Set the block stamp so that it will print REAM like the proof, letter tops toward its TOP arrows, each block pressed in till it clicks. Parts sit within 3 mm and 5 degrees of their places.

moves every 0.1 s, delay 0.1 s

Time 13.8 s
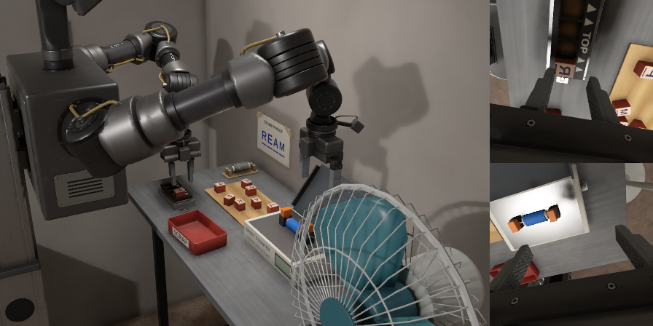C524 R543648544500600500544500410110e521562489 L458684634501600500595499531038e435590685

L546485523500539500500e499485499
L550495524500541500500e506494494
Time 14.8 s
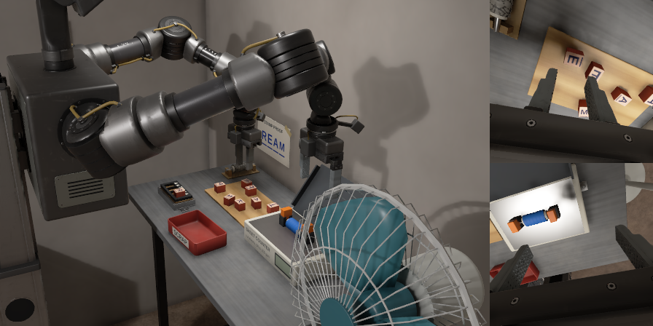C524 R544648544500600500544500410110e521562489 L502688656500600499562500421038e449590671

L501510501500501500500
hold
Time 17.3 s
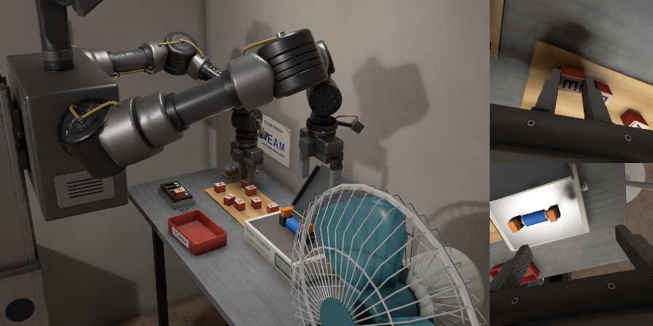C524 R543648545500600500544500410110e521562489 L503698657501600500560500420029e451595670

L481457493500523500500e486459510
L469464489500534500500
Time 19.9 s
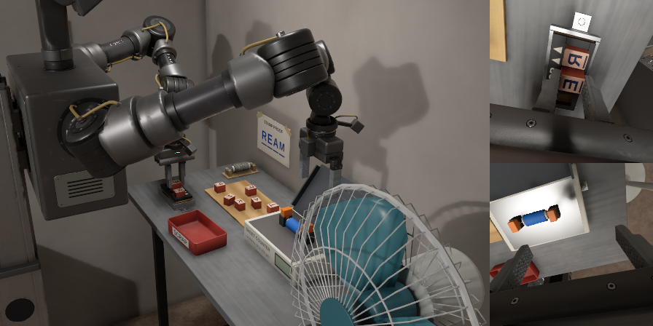C524 R543648544500600500544500410110e521562489 L449694637499600500413500452029e434592686

L500507500
L500507500
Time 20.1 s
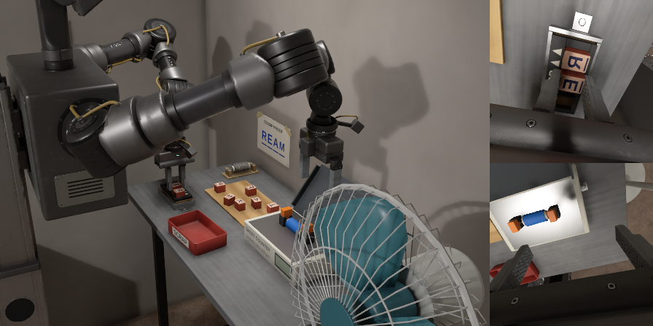C524 R543648544500600500544500410110e521562489 L449695637500600500412500452029e434592686

hold
hold
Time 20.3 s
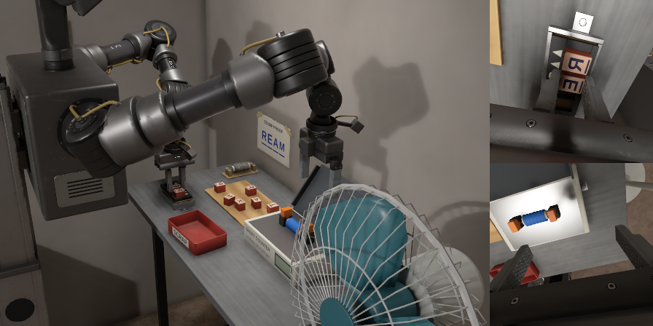C524 R543648544500600500544500410110e521562489 L449697637500600500412500452029e434594686

L500502500
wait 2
L500506500
L500510500
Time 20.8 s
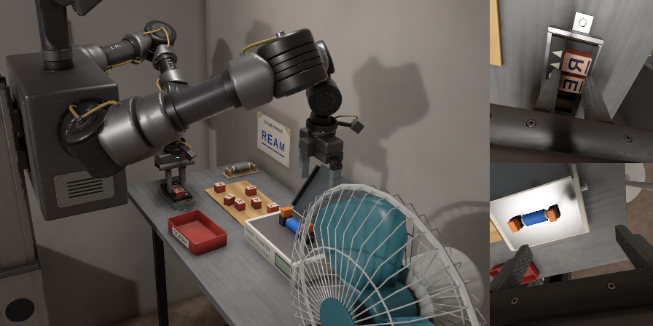C524 R543648544500600500544500410110e521562489 L449697637500600500412500452029e434594686

L500512500
L500514500
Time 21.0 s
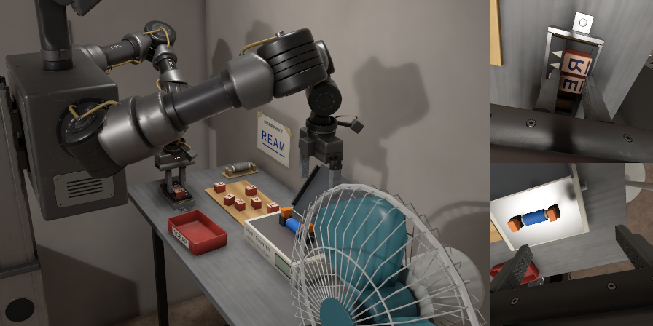C524 R543648544500600500544500410110e521562489 L449697637500600500412500452029e434594686

hold
hold
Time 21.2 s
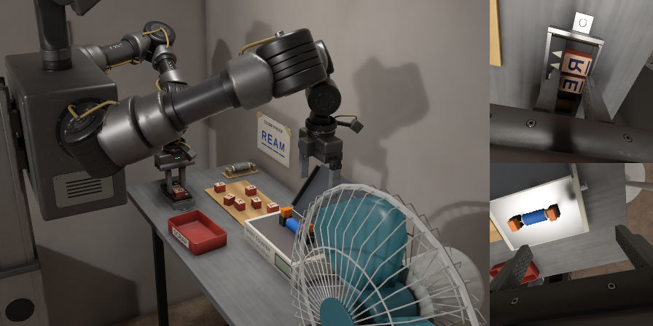C524 R543648544500600500544500410110e521562489 L449697637500600500412500452029e434594686

hold
hold
L500510500
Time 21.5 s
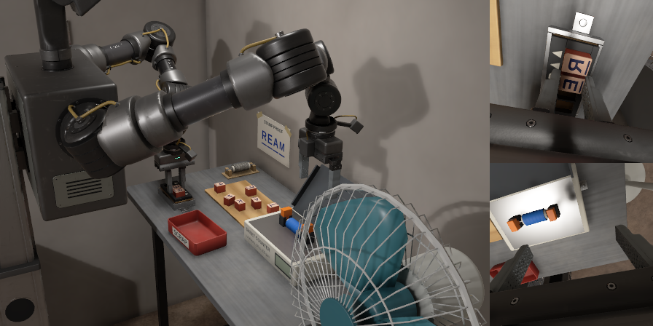C524 R543648544500600500544500410110e521562489 L449697637500600500412500452029e434594686

L500506500
L500503500
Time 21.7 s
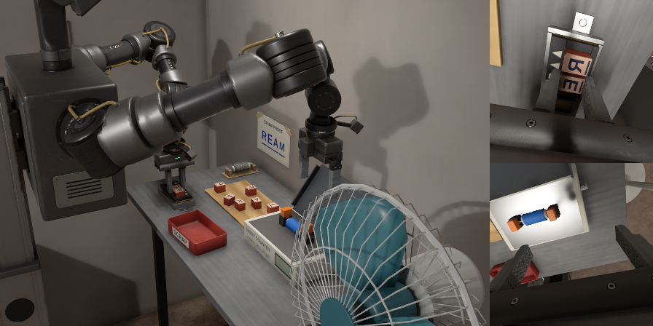C524 R543648544500600500544500410110e521562489 L449697637500600500412500452029e434594686

L500501500500500500515
hold
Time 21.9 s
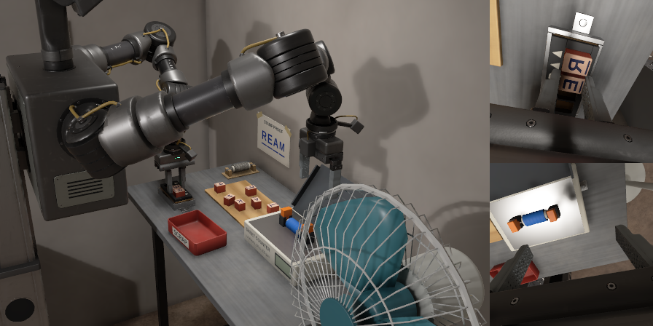C524 R543648544500600500544500410110e521562489 L449697637500600500412500452029e434594686

hold
hold
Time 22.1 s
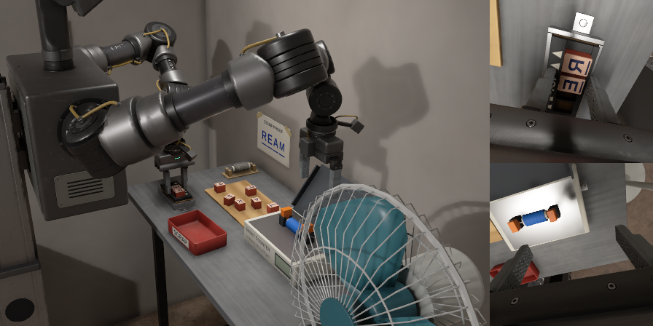C524 R543648544500600500544500410110e521562489 L449697637500600500412500452044e434595686

hold
hold
L500487500
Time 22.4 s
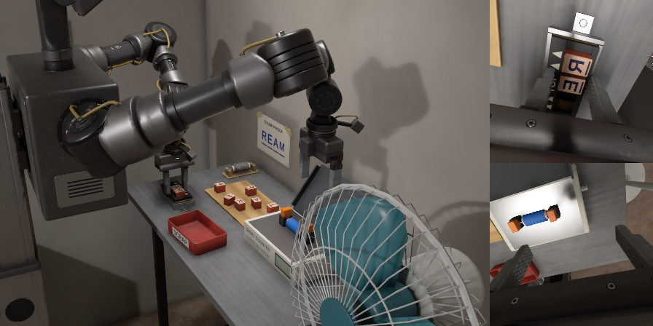C524 R543648544500600500544500410110e521562489 L449697637500600500412500452044e434595686

L503473499500497500500
L517463497500487500503e502465493
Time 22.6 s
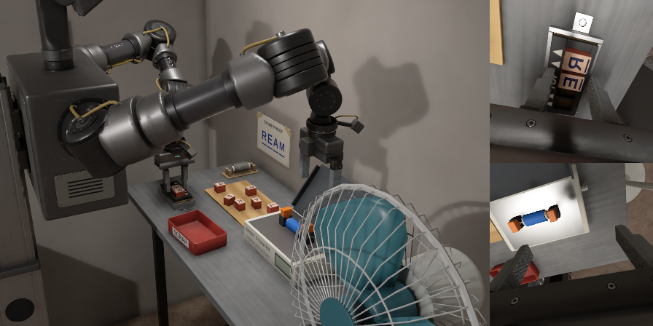C524 R543648545500600500544500410110e521562489 L449694637500600500412500452044e434593686

L532463493500475501500
L548473490500465500500
